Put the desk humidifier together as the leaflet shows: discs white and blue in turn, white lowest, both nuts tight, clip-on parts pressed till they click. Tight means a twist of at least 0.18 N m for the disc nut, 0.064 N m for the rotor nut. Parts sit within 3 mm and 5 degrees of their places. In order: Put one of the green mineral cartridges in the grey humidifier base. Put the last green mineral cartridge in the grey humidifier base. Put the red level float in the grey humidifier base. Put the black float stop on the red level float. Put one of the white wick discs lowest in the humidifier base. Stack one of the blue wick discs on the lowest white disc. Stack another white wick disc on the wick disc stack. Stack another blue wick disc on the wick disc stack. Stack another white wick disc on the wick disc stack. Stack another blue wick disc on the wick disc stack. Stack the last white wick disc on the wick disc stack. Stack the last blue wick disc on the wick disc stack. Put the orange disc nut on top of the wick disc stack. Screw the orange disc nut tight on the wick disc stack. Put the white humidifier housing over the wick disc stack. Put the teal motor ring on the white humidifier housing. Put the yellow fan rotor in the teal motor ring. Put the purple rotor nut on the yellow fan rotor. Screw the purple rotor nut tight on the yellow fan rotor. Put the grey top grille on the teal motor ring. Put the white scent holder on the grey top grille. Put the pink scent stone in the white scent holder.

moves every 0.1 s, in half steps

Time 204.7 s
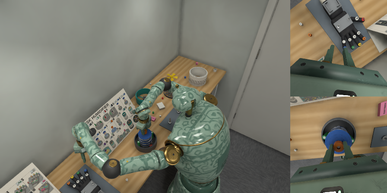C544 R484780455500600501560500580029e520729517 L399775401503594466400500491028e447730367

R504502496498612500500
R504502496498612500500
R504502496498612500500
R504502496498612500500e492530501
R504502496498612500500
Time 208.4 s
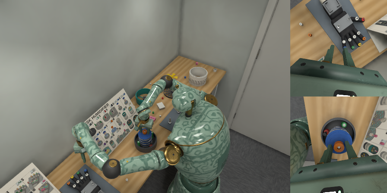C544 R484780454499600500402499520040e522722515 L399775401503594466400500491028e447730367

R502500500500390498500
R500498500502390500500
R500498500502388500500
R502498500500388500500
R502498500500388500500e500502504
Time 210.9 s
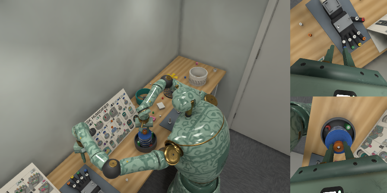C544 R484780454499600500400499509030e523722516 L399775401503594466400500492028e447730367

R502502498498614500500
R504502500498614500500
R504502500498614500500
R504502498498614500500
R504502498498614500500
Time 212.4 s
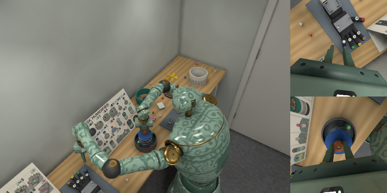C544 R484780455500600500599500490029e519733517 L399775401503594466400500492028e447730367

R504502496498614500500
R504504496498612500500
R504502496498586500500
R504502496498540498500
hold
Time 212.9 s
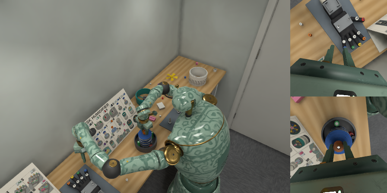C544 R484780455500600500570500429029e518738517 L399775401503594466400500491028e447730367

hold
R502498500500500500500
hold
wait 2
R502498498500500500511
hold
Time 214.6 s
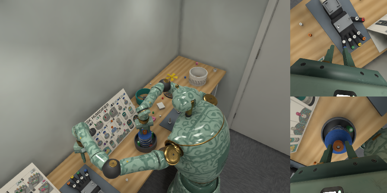C544 R484780454501600500594499534040e520731517 L399775401503594466400500491028e447730367

R502498500500388500500e504486500
R500498500500388500500
R500500500502388500500
R500498500502388500500
R502498500502388500500
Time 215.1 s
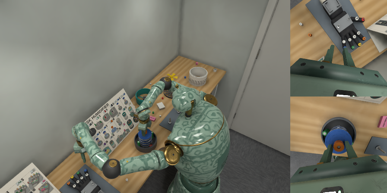C544 R484780454500600501517499599040e521726516 L399775401503594466400500491028e447730367

R502498500500388500500e502494500
R502498500500390500500
R500500500500388500500
R500500500502388500500
R500498500502388500500
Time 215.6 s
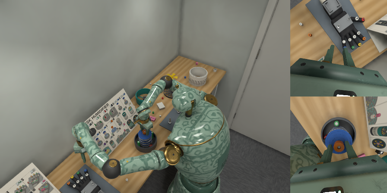C544 R484780454500600500430500572040e522723516 L399775401503594466400500491028e447730367

R502498498502388500500
R502498500502388500500
R500498500502388500500
R500498500500388498500
R502500500500388498500e498504502
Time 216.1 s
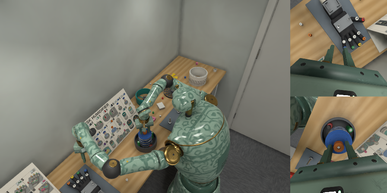C544 R484780454499600500406499466040e523720515 L399775401503594466400500491028e447730367

R502500500502388500500
R502498500502388500500
R502498498502388500500
R500498500502394500500
R500500500500430500500
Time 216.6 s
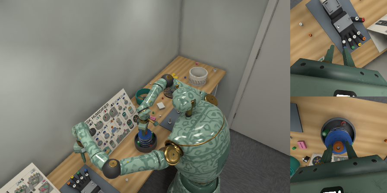C544 R485780454500600499471499404040e524719515 L399775401503594466400500491028e447730367

R500500500500472500500
hold
R502498500
hold
hold
R502498500500500500460
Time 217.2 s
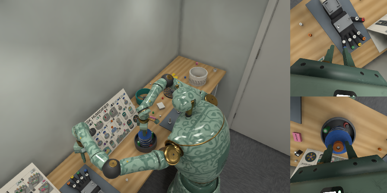C544 R484780454500600499492499400040e524719515 L399775401503594466400500491028e447730367

hold
hold
hold
R500500498500522500500
R500500498500568500500
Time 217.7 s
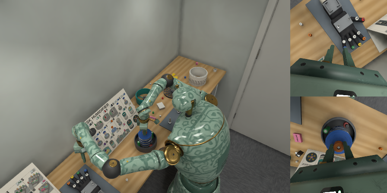C544 R485780455500600499490499400029e524719515 L399775401503594466400500491028e447730367

R500502498498602500500
R500502498498614500500
R500502498498618500500
R500502498498618500500e494516504
R500502498496616502500
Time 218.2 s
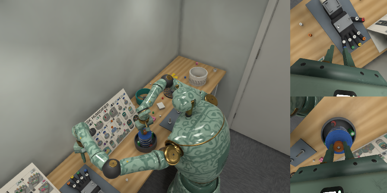C544 R484780454500600501408500460029e523721515 L400775401503594466400500491028e447730367

R500502500496618502500
R500502500498618502500
R500502500498618502500
R502502500498616502500
R502502500498618502500
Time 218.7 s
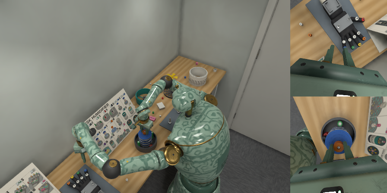C544 R484780454500600500423500563029e522723516 L399775401503594466400500491028e447730367

R502502500500616502500
R502502498500616502500
R504502498500616502500e494518502
R504502498498618502500
R504502498498596502500
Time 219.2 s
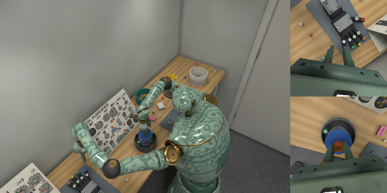C544 R484780455501600501520499598029e521727516 L399775401503594466400500491028e447730367

R504502498500550500500
R502502498500514500500
hold
hold
R504504498500506502500
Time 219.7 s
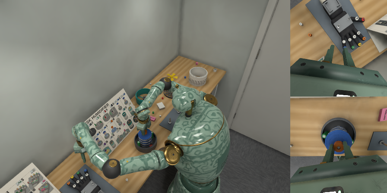C544 R484780454501600501541499591029e521727516 L399775401503594466400500491028e447730367

R504506498498516502500
R504508500498526502500
R504508498498530500500
R504508498498530500500
R504508498498530500500
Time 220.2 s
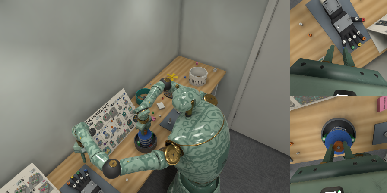C544 R484780455501600501561499580029e520728516 L400775401503594466400500491028e447730367

R504508498500530500500
R504508498500530500500
R504508498498530500500
R504510498498530502500
R504508498498530502500
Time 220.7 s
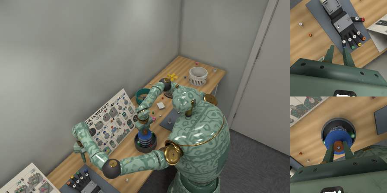C544 R484780455501600501579499561029e520729516 L399775401503594466400500491028e447730367

R504508498500530500500
R504508498500530500500
R504510498500530500500
R504510498500530500500
R504508498500530500500
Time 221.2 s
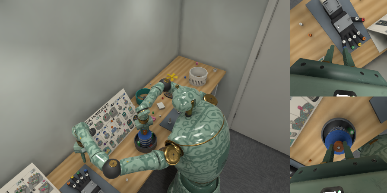C544 R484780455501600500594499535029e520730517 L400775401503594466400500491028e447730367

R504508498500528500500
R502508498500520502500
R502508498500514502500
R502508498500510500500
R500500500500496500500
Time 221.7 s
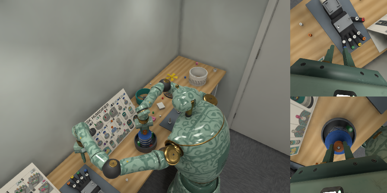C544 R484780455501600500598499519029e520731517 L400775401503594466400500491028e447730367

hold
hold
hold
hold
R502500498500498500514
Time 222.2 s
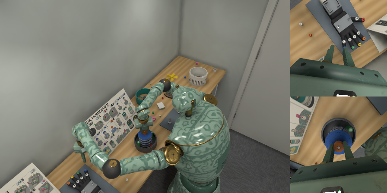C544 R484780455501600500598499521030e520731517 L400775401503594466400500491028e447730367

R502500498500498500513
hold
R502498500500500500500
R502490500
R500476500
R500464506500500500486
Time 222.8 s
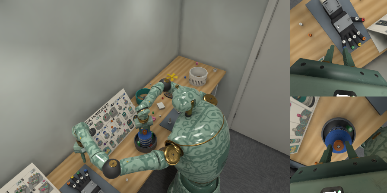C544 R484778455501600500598499522042e520729516 L399775401503594466400500491028e447730367

R503462516
R509466537
R519476569
R531486596500502500500
R541494613
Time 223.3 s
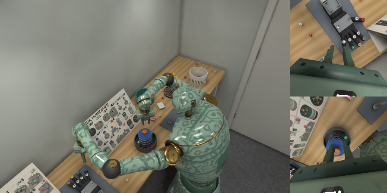C544 R488771469501600500598499521028e527725528 L399775401503594466400500491028e447730367

R547498619502506500500
R551502622504512500500
R551506622504516500500
R553506622506518500500
R557506622506520498500
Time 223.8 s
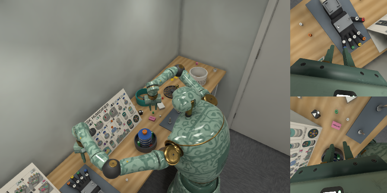C544 R499772498500600502599500512028e550726552 L399775401503594466400500491028e447730367

R559506620506520498500
R559506622506522500500
R559504620508524499500
R563504618508526497500
R565504619508528497500
